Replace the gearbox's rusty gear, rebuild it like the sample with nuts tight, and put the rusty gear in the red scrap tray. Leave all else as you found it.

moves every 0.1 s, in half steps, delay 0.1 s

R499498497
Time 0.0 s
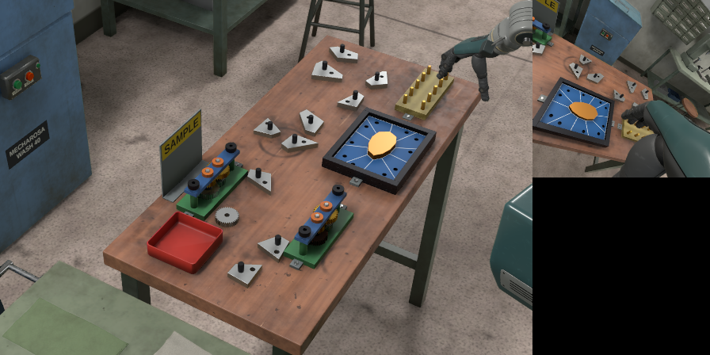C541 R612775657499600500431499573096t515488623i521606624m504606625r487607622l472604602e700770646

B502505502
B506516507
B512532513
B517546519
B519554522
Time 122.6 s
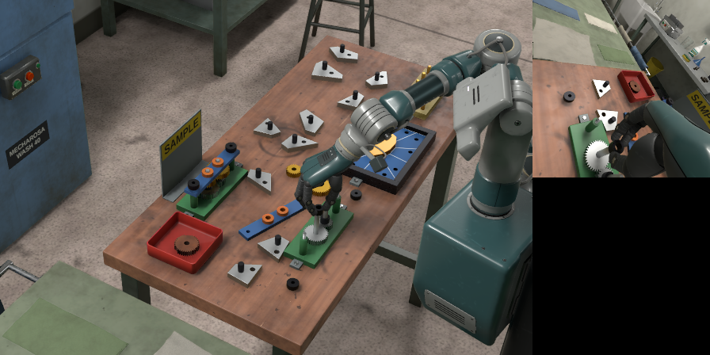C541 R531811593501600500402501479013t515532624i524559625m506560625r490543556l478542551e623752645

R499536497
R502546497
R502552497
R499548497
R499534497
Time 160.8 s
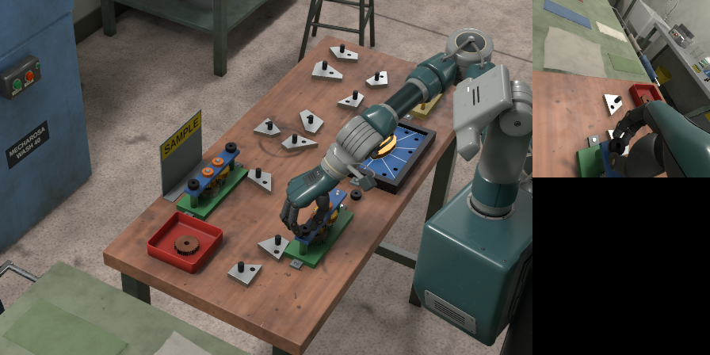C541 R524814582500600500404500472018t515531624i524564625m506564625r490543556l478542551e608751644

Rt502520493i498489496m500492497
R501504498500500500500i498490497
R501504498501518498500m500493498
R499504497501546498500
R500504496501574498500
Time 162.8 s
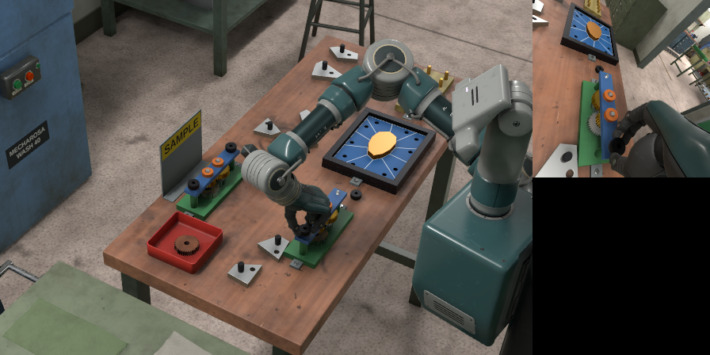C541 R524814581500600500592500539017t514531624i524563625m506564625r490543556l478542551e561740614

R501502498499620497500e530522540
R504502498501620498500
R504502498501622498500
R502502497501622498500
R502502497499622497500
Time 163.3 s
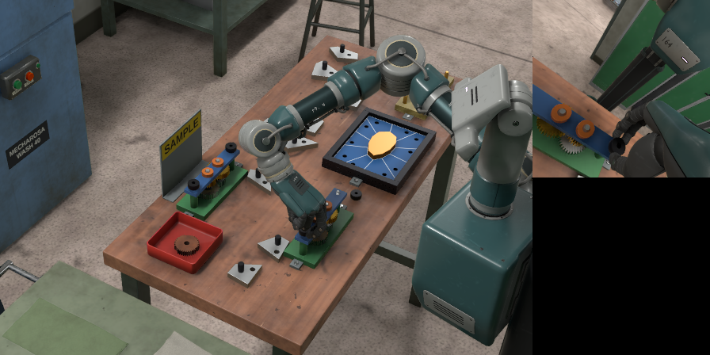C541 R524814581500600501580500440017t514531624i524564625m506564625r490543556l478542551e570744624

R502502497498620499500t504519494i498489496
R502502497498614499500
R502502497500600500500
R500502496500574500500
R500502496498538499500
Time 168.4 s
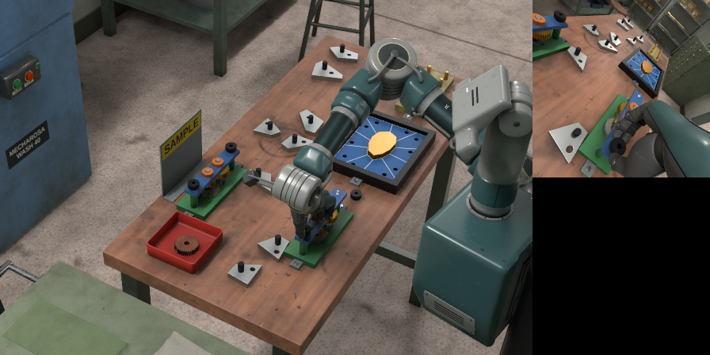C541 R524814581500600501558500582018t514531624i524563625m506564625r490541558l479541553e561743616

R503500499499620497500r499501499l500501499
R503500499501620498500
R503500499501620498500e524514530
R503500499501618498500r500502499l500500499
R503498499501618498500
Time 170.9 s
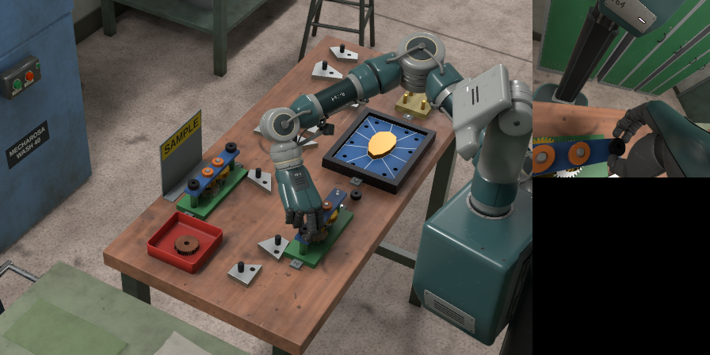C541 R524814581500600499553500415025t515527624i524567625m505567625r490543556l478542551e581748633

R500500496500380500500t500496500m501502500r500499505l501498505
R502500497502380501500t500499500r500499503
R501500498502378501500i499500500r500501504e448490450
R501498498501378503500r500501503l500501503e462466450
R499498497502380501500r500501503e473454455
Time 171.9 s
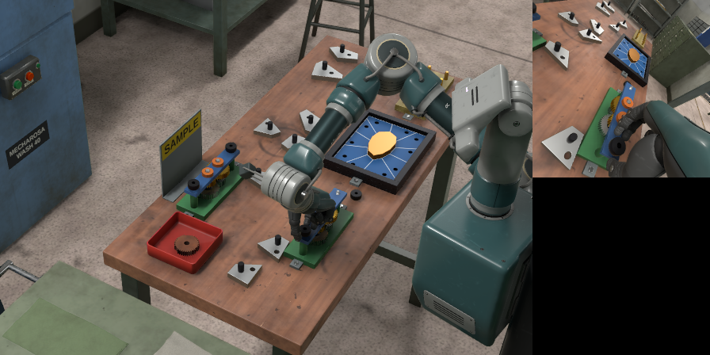C541 R524814581500600500547500588032t515523624i523570625m506570625r490541565l478540559e562736612

R504498498499382502500
R503498499499382502500r500500501
R501500498499382502500
R501500498499380502500
R501500498498380503500
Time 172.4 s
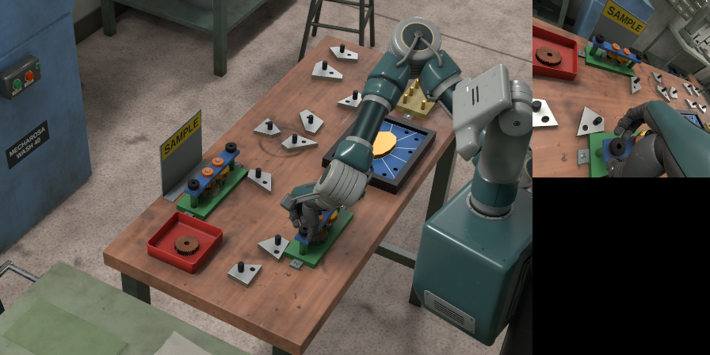C541 R524814581501600500449500586032t515523624i523570625m506570625r490541566l479540559e574732622

R501498498498382503500
R501500498498386503500e610520558
R501500498498390503500t500501500m500499500
R498500499498402503500t500507500i500495500m500494500
R497498501498418503500t500505500m500496500
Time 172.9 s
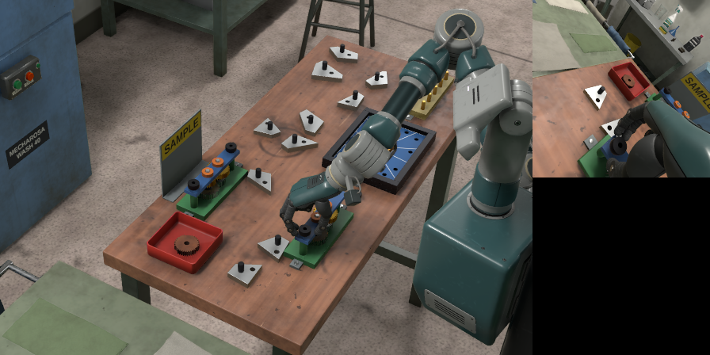C541 R524815581500600500400500503031t515524624i523570625m506569625r490541566l479540559e599735637

R497498501499470502500t501506499i500498500r500500499e520494502
R499500497500530500500t501511497i499497499m500496498r500500497l500500497
R500500496501578498500t501514495i499495498m500494497
R498500496501600498500t501510497i499496499m500495498r500500497e431494476
R498498496501610498500t502511497i500495499m499495498r500500497l501500498
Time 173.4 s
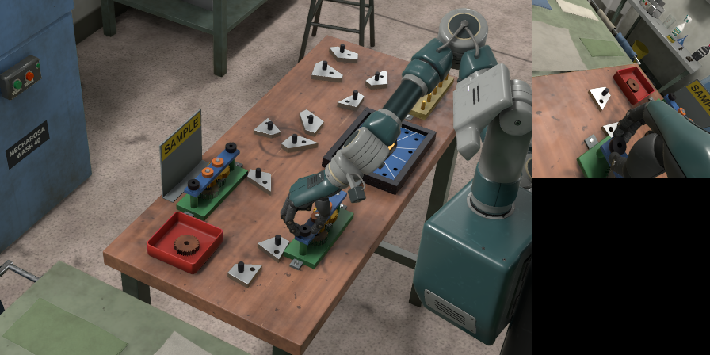C541 R524815581500600500401500512019t515531623i523566624m506565624r490540564l479540557e601736638

R498498496503616499500t502513496i499494498m499494498r500500497l501501498
R497498498504620498500t502514495r500500497l501501498e390486435
R497498498504622498500t502517495i499491498m500491497r500500497l500500498
R498498499502622497500l500500498
R498498499502622497500r500501497l500500498e426512444
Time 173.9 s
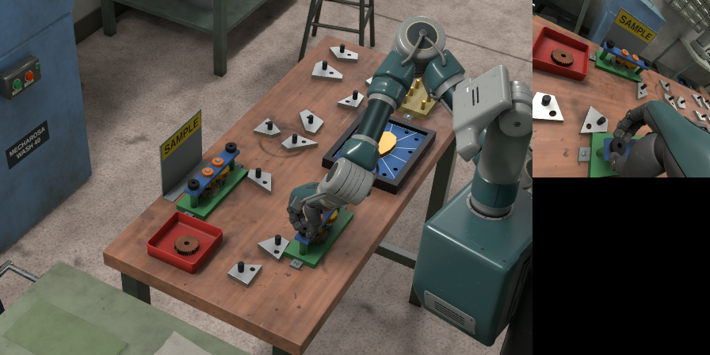C541 R524814581500600500456500590018t515531623i523564624m506564624r490540559l479540554e577733624

R500498500502622497500l500501498
R501498498504622498500t502518494i499493498
R501500498502622497500r499501499
R500498500502622497500
R500498500502620497500e487524499
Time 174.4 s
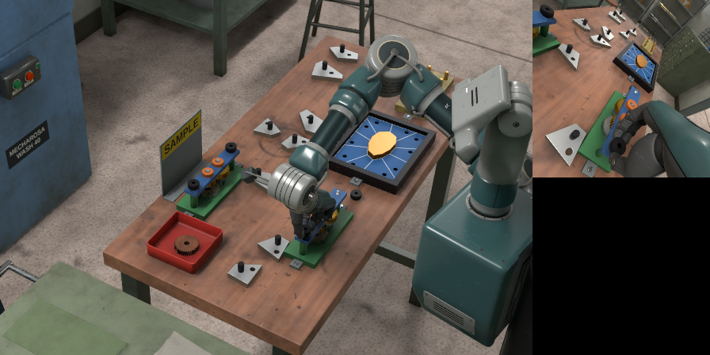C541 R524814581500600500565500576018t515531623i524564625m506564624r490542556l479541551e562739614

R501498498501618498500
R503500499501620498500
R503500499501620498500
R503498499501620498500e534510538
R504498498500618500500
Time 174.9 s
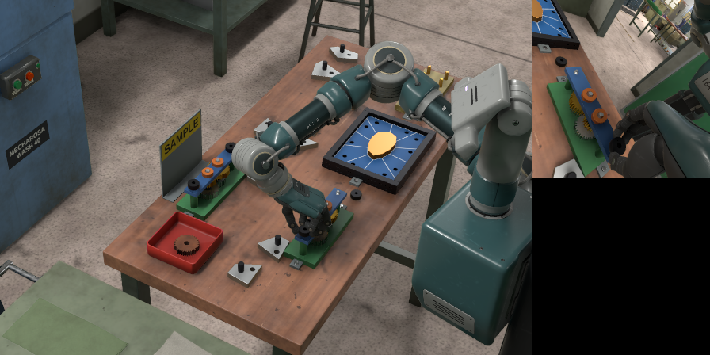C541 R524815581500600500600500493018t515531623i524564625m506564624r490542556l478541551e563743618

R504498498500618500500
R504498498498618499500
R502498497499620497500e579488552
R502500497501620498500
R502498497500610500500
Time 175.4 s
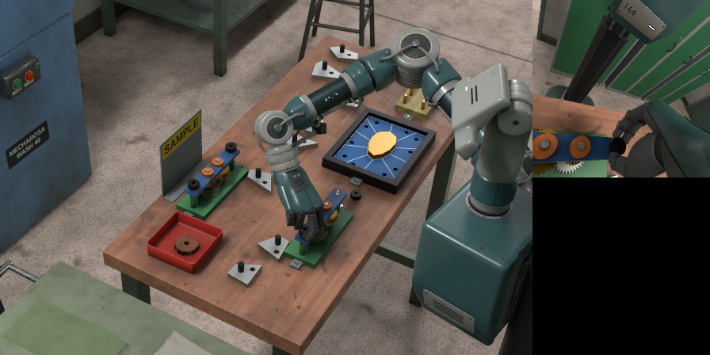C541 R524815582501600500545500411018t515531623i524564625m506564624r490542556l478541551e578743630

R502498497500594500500
R500498496500564500500
R500498496500530500500
hold
hold
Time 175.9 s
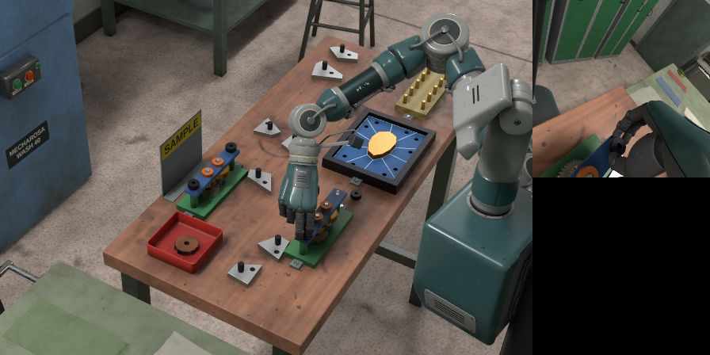C541 R524815582500600500488500401018t515531623i524564625m506564624r490542556l478541551e593737636

Rt501512496i499494498m500495498r500501499
R500498496502492501500t500504499i500498499m500498499r500501500
R500498496501466503500t500499500i500501500m500501500r500499500
R500498496499438502500t500499500i500502500m500501500r500499500
R499500497500410500500t500499500i500502500m500502500
R499500497500392500500t500498500i500503500m500503500e414522460
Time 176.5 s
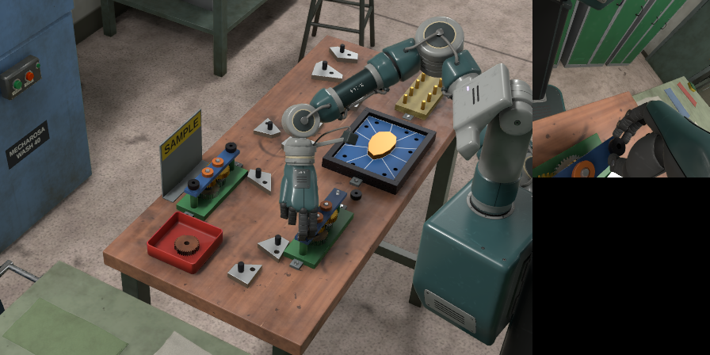C541 R524815581500600499517499401022t516529624i524566625m506565625r490541556l478541551e585742634

R500500496499382502500t499497500m500504500
R500500496499380502500m500502500
R499500497502378501500t500498500m500501500r500500502l500499501
R501500498502378501500t500498500i500501500m500501500r500498503l500499503
R500500496502380501500t500498501i500502501r500499506l500499503e452494452
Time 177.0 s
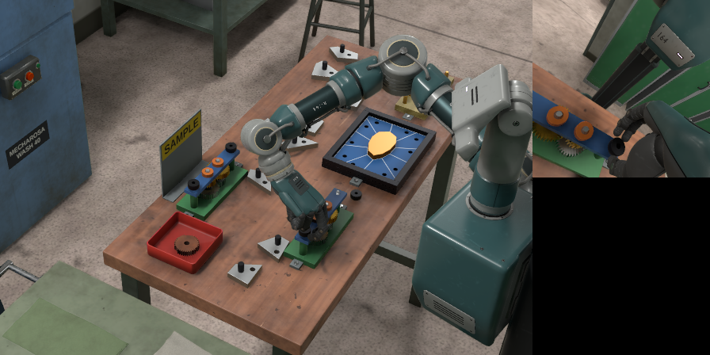C541 R524815581500600499588500453028t515526624i524568625m506569625r490541557l478541552e569744624

R502500497502380501500m500501501r500500504l501499506
R499498497501380503500t500499500r500500503e474480465
R501498498499380502500t500499500r500500502l500499504
R501500498499380502500r500500502l500500502e500460479
R502500497502380501500r500500502e509448480
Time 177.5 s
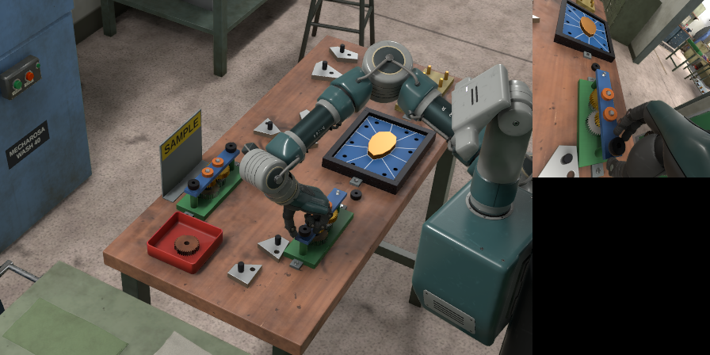C541 R524814581500600499585501553032t515524624i524571626m506570626r490540563l479539558e561741615

R502498497502382501500r500500502
R502498497499382502500
R501500498499382502500r500500501
R501500498499380502500
R501500498499380502500
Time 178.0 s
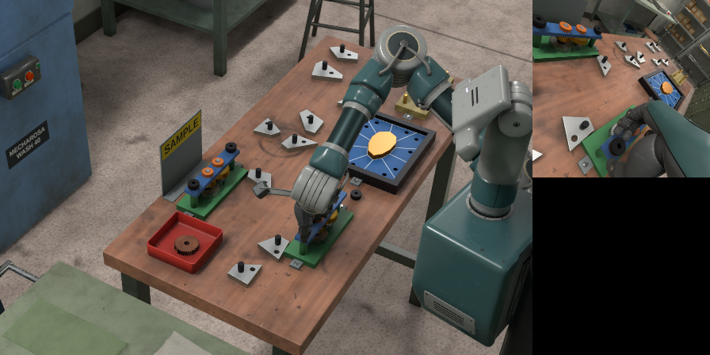C541 R524814581500600500498500600032t515523624i524571626m506570626r490540566l479539559e568732616

R503498499499382502500
R503498499498382503500
R501500498498382503500e610518570
R501500498498384503500
R500500500499390502500t500502500i500497500m500498500
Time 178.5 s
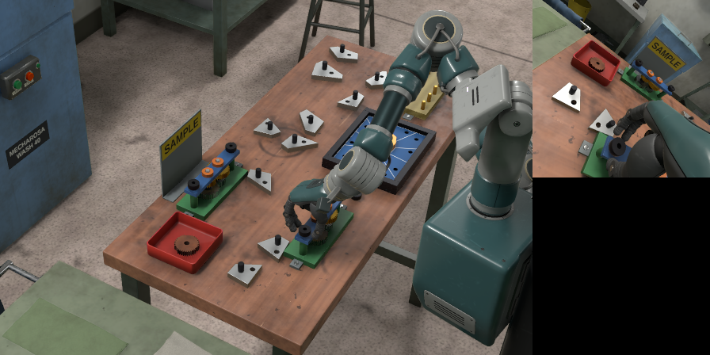C541 R524815581500600500413500549032t515523624i524571626m506570626r490540566l479539559e589733632

R500500500499402502500t500505500i500494500m500495500e575506527
R497500501498418503500t500505500i500494500m500495500
R497498498499470502500t500505500i500494500m500494500
R499500497498530499500t500504500i500495500m500499500
R500500496501578498500t500504500i500498499e459502491
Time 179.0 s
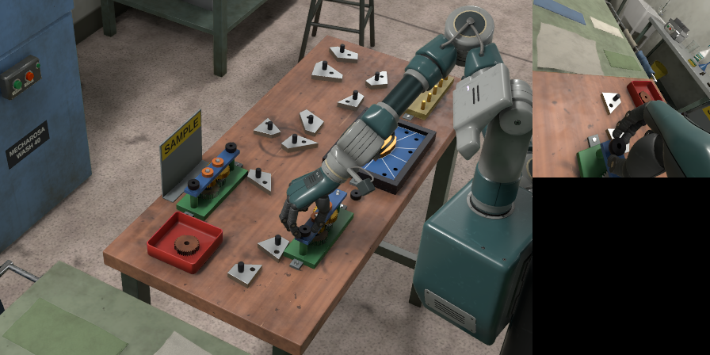C541 R524815582500600500402500479022t515528624i524565626m506565626r490540566l479539559e604734638

R499500497501600498500t501505498i499495498m500495498
R498500496503612499500t502513496i498491497m500490496r500500498l500500498e405486460
R498500496501618498500t503520493i498487496m500487495r500500497l501500497
R499498497503620499500r500500497e391484433
R499498497504622498500t503520493r500500497l501501497
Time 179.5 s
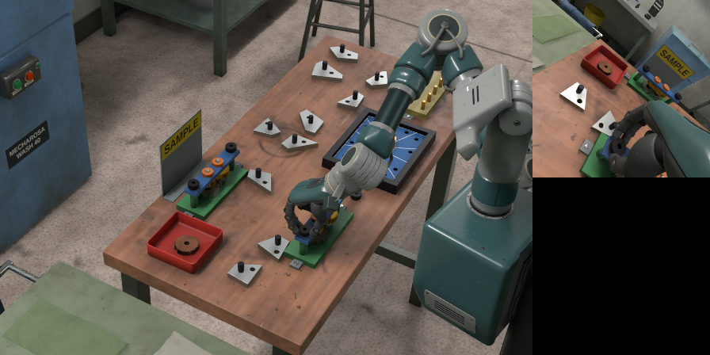C541 R524815581500600499418500557018t514530624i524562625m506563625r490540564l479539558e587733631

R499498497504622498500r500500497
R499498497502622497500m499490496r500500497l500500498e426514444
R499498497502622497500r500500497l500500498
R499498497502622497500
R499498497502622497500r500501498l500501498
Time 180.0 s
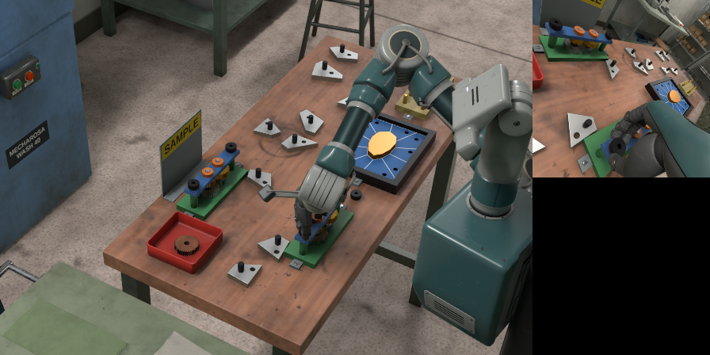C541 R524815581500600500507500600017t515530624i525562625m506563625r490540560l479540554e566734616

R501498498501620498500e476526486
R501498498501620498500
R501498498501620498500r500501499l500501499
R501498498501620498500
R501498498501618498500e518516529
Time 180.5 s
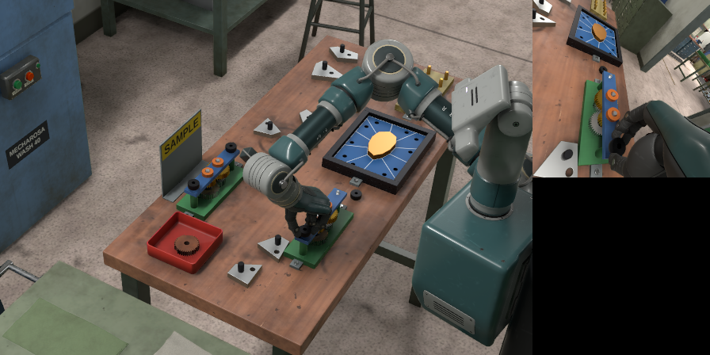C541 R524815581500600500590500544017t515530624i525562625m506563625r490541557l478541552e561741614

R501498498501618498500r499501499l500500499
R501498498501618498500
R501498498501620498500
R501498498501620498500e569496553
R501498498500618500500
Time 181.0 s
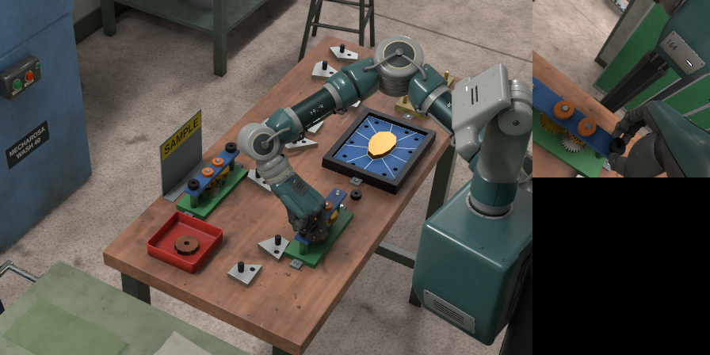C541 R524815581500600500583500445017t515530624i525562625m506563625r490542556l478542551e570743624

R501498498500618500500e585476544
R501498498500608500500
R501498498499594497500
R500498496498564499500
R500498496500530500500
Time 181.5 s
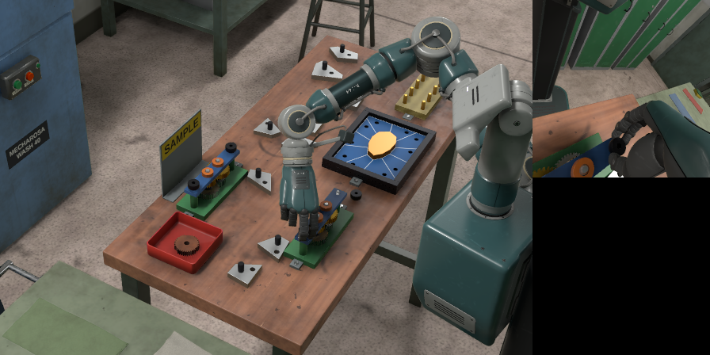C541 R524815582500600500502500400017t515531624i525562625m506563625r490542556l478542551e590738634

hold
hold
Rt502514496i498492498m500493497r500501500
R501498498500494500500t500504499i499498499m500498499r500501500
R499498497500468500500t500499500i500501500m500501500r500499500
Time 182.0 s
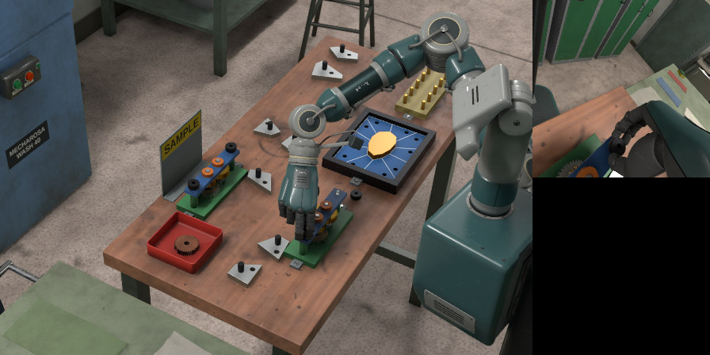C541 R524815581500600500489500401017t515530624i525562626m506563625r490542556l478542551e592736635

R499500497501438503500t500499500i500501500m500501500r500499500
R499500497501410503500t500498500i500501500m500502500
R499500497499392502500t499498500i500502500m500502500
R500500496500382500500t499495500i500506500m500506500r500500502l500499501
R500500496500380500500r500500504l500499504e416512445
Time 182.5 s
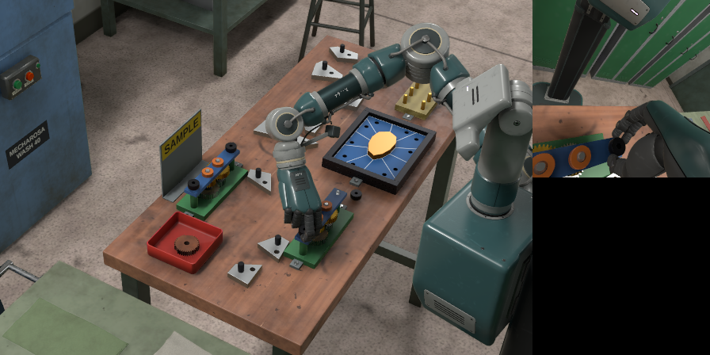C541 R524815582499600500545500410023t515528624i525566626m505566626r490542556l478542551e581742631

R502498497502380501500i499503500r500499503l500499503
R502498497502380501500m501501500r500499506l501499505
R501500498502382501500
R499500497500382500500r500500504l500500503e463486456
R499500497499380502500r500500502l500500502
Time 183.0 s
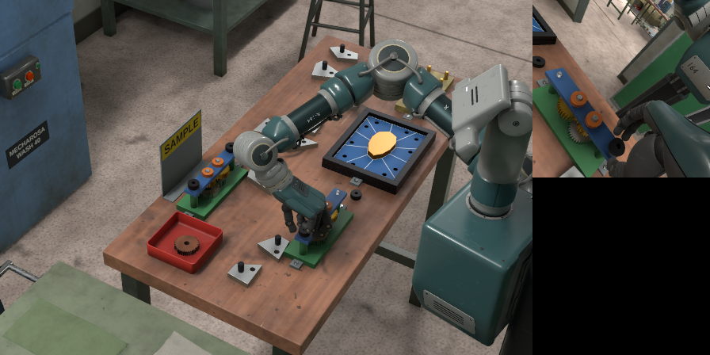C541 R524815581500600500600500493032t515523624i524570626m506571626r490540563l478540557e564743619

R502500497501380503500r500500502
R502500497501380503500
R502498497501382503500l501500501
R501500498499382502500e521472507
R501500498499382502500l501499501
